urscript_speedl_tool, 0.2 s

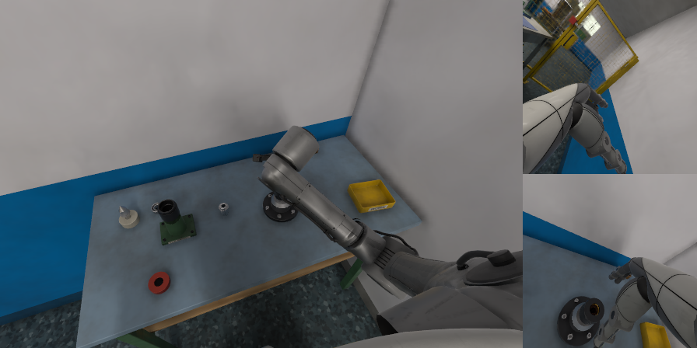R 68 557 501, 0 100 0, 8 0 100, 104, tips 9 -10 133, 26 112 135, 6 113 135, -11 43 71. L -536 414 83, -57 9 81, 82 2 57, 73, tips 9 10 133, 17 -111 135, 7 -48 87, -11 -43 79. Base. Head -20 48. Camera 739, 0 74 67, 100 0 0

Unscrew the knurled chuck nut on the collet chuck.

speedl(in_tool([0.000, 0.000, 0.000, 0.00, 0.00, 0.00]), a=5) # right
rq_move(0) # right
set_thumb([0.000, 0.000, 0.000]) # right
set_index([0.000, 0.000, 0.000]) # right
set_middle([0.000, 0.000, 0.000]) # right
set_ring([0.000, 0.000, 0.000]) # right
speedl(in_tool([0.000, 0.000, 0.000, 0.00, 0.00, 0.00]), a=5) # left
rq_move(76) # left
set_thumb([0.000, 0.000, 0.000]) # left
set_index([0.000, 0.000, 0.000]) # left
set_middle([-0.001, 0.002, -0.019]) # left
set_ring([-0.002, -0.005, -0.008]) # left
set_base([0.000, 0.000, 0.00])
set_head([0.00, 0.00])
